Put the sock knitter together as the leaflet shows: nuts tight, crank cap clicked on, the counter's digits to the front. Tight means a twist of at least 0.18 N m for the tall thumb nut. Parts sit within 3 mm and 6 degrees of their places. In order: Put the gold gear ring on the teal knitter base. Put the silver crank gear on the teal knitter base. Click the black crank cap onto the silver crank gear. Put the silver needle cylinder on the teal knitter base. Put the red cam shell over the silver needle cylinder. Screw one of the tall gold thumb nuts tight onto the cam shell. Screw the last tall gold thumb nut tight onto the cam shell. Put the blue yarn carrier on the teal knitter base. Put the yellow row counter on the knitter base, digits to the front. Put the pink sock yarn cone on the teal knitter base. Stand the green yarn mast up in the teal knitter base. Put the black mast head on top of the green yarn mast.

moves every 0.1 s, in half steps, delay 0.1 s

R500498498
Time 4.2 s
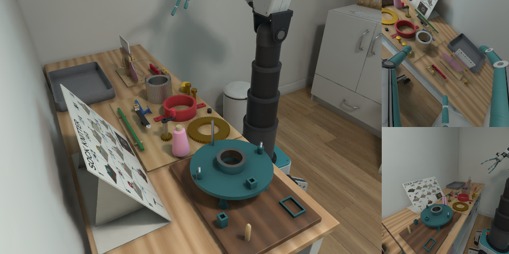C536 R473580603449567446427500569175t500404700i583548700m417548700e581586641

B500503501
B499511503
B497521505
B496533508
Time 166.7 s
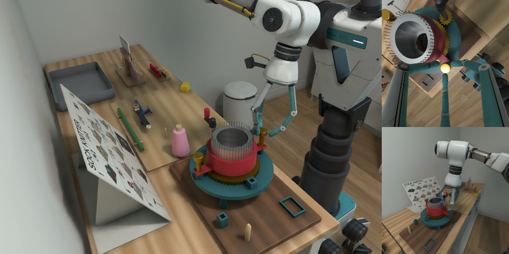C536 R543621410481598490565521573032t500477699i519510699m480511700e497535480

R502498500526372512500e495516503
R502498500526374514500
R504498499526374514500
R504498499526372514500
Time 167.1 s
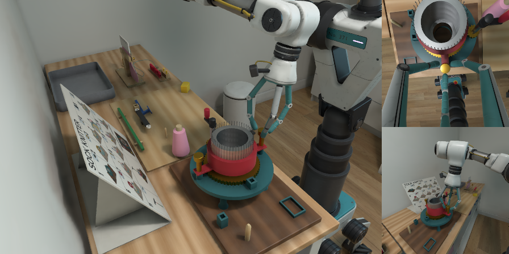C536 R543621410480598490495509599032t500477699i519510699m480511700e496537479

R504500499526372512500e494518501
R502498500526372512500
R504498499526374512500
R504498499526374514500
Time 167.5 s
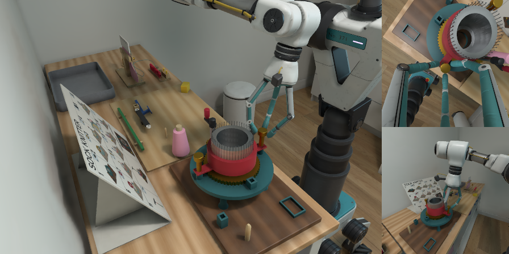C536 R543621410480598490427492568032t500477699i519510699m480511700e495540479

R504498499526374514500e494516499
R502498500526372514500
R502498500526372512500e494512508
R502500500526372512500
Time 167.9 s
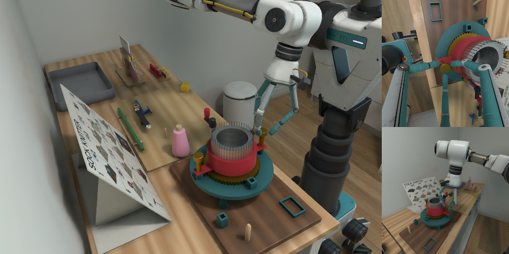C536 R543621410480597490402479498032t500477699i519510699m480511700e494542478

R502498500526374512500
R504498499526374514500e497510503
R504498499526374514500
R504500499526372514500
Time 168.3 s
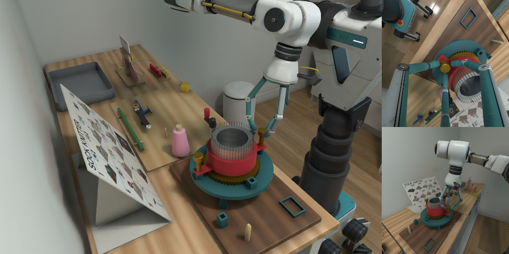C536 R543621410479597490433478429032t500477699i519510699m480511700e494544478

R504500499526372514500
R502498500526372514500
R502498500526372514500e496510507
R504498499528374514500
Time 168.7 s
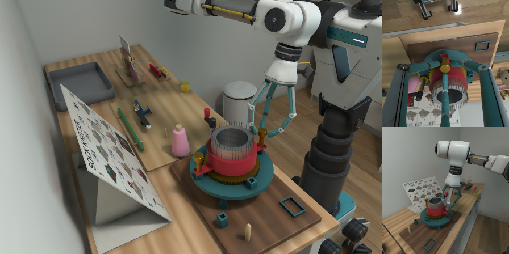C536 R543621410480597489502489401032t500477699i519510699m480511700e493546478

R502500500523396511500
R502504500514436507500
hold
hold
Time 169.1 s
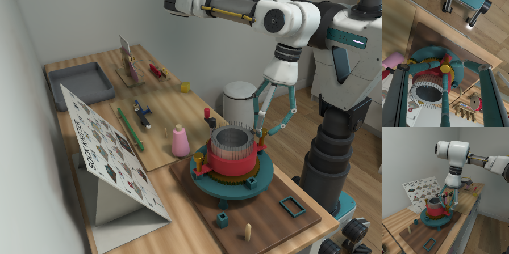C536 R543622410480597489547500412032t500477699i519510699m480511700e492547478

R504500499
hold
hold
Rt500505500i496498500m505497499
Rt500510500i492496500
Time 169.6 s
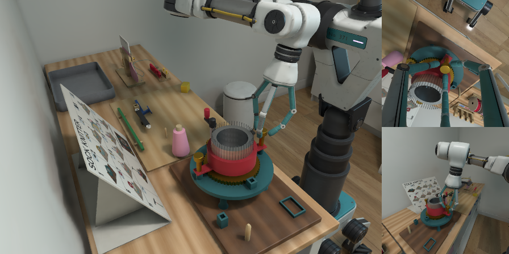C536 R543622410480597489547500412030t500479699i518510699m481510700e492548477

Rt500504501i497498501m505498500
Rt500499500i501501500m500501500
Rt500505498i494497498m507496498
Rt500511496i487492495m513493495
Ri487493496
hold
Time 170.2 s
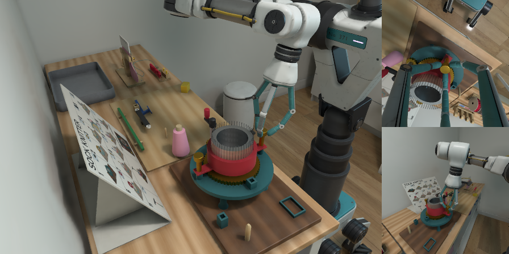C536 R543622410480597489547500412021t500483699i515509699m485508699e492548477

R504498499496522499500t500509497
R504498499488562495500e499492506
R504498499479600491500
R504498499474620488500
